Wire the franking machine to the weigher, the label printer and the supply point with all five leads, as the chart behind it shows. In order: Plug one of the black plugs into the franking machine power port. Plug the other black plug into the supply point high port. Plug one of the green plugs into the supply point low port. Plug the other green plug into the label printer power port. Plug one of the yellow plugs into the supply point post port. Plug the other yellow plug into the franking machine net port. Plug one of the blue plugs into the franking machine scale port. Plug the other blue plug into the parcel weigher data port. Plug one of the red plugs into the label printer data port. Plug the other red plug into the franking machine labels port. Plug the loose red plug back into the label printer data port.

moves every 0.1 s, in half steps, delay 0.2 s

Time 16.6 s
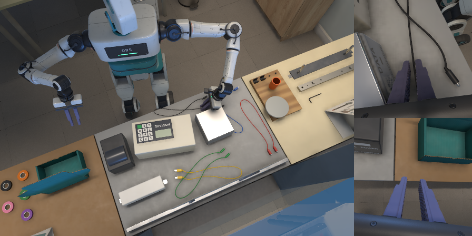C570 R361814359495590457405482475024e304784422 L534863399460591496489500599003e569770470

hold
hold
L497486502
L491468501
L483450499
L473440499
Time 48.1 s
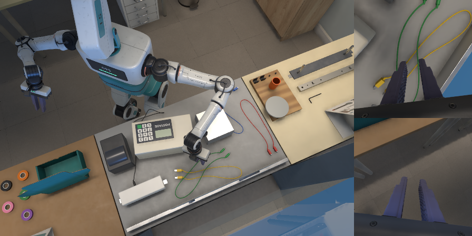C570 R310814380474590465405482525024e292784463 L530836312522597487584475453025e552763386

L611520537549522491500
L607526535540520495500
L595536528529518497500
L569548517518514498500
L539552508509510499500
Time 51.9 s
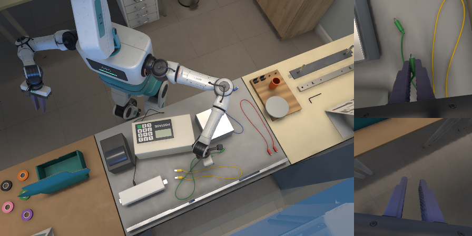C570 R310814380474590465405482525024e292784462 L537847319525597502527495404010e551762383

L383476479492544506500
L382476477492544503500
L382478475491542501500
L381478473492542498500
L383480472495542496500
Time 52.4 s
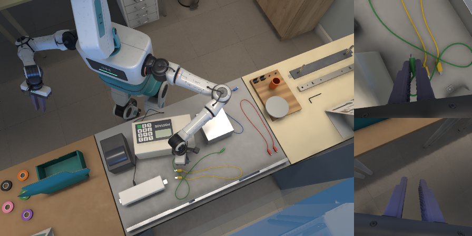C570 R310814380474590465405482525024e292784463 L505839312518597484485487402010e548764375

L385480471494542494500
L384480469496542493500
L385480468496542491500e425496423
L386482465496540491500
L388482464495538489500
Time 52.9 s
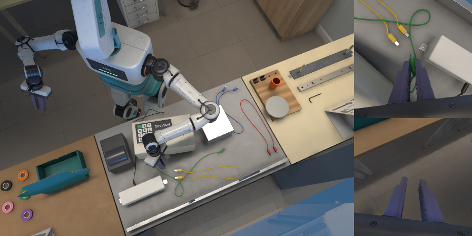C570 R310814380474590465405482525024e292784462 L473834304515595473448484416010e534766355

L388484464497538488500
L386484462498538487500
L387486460498536487500
L391486459498536487500
L406490464497530488500
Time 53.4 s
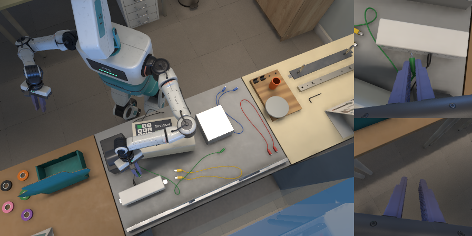C570 R310814380474590465405482525024e292784462 L442829294515593466420492441010e507764337

L427494469496524491500
L450500475498518494500
L471504481501510497500
L486504490500504500500
hold
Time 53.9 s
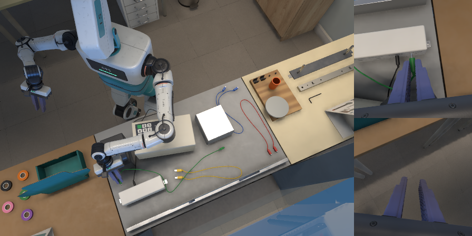C570 R310814380474590465405482525024e292784462 L421827285516591462408500461010e484762331

hold
hold
L502514499
L502528499
L503544498499500498500
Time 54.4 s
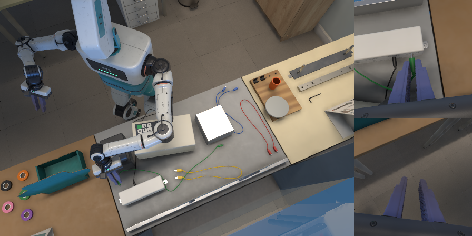C570 R310814380474590465405482525024e292784462 L420828284515591461407500462010e482763331

L502554496
L502564496
L502568496
L502562496
L502550496
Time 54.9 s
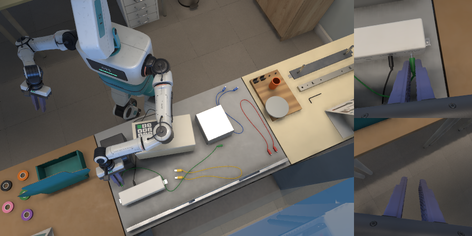C570 R310814380474590465405482525024e292784462 L421842283517591461408501462010e481768331

L502534499
L502522499
L501510497
L500504500
hold
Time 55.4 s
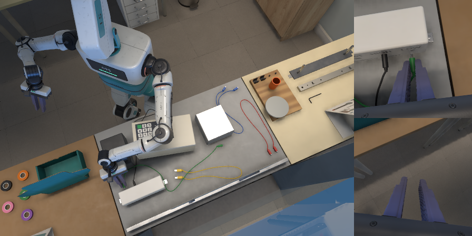C570 R310814380474590465405482525024e292784462 L422853283516591461408500462010e480774332

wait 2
L499498498
L499498496
L502498492
L503498491498500501500
L505500489
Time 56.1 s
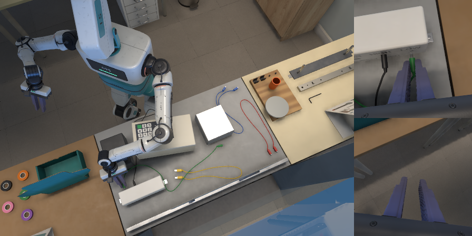C570 R310814380474590465405482525024e292784462 L422853282516591461407500462010e480774332

L505500489
L506500487
L507500486
L508500483
L508500480
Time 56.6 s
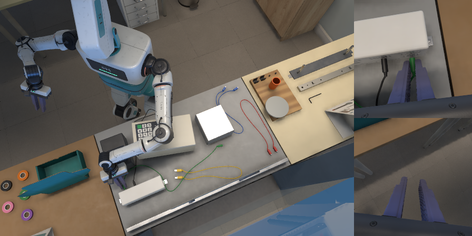C570 R310814380474590465405482525024e292784462 L422853280516591461407500462010e480774332

L511500476
L511500473
L513500472
L513500472
L514500467
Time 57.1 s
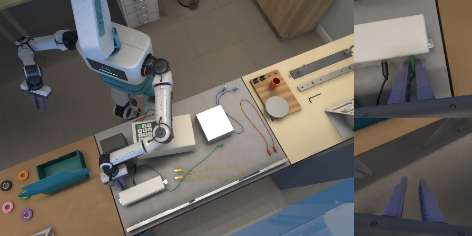C570 R310814380474590465405482525024e292784462 L423853279515591463407500462010e480774332

L501500497497500499500
L501500497494500499500
hold
hold
hold
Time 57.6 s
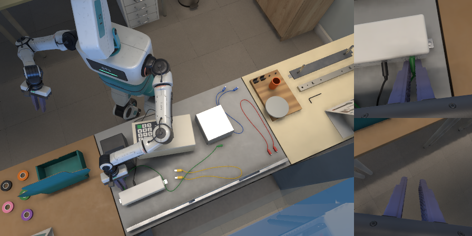C570 R310814380474590465405482525024e292784462 L423853279515591463407500462010e480774332

hold
L502498496496500498500
hold
hold
L501498497498500501514
hold
